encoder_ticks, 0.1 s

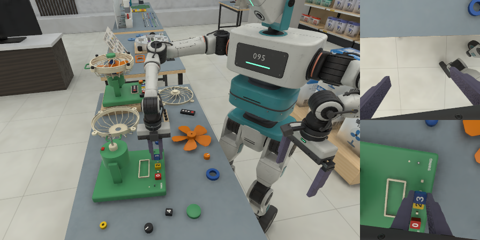R joints 89 34 -109 81 -88 70 -3, 525 -201 81, 0 0 -100, -77 63 0, 25. L joints 110 69 -109 128 95 -85 30, 350 285 208, 0 0 -100, -46 -89 0, 128. Torso joints 388. Base. Camera 916 352 756, -57 -58 -59, -70 71 -2
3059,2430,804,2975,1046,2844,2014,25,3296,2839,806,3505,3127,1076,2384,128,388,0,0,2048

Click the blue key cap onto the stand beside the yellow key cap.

3048,2422,803,2959,1047,2840,2006,0,3296,2838,805,3504,3128,1076,2383,128,388,0,0,2048
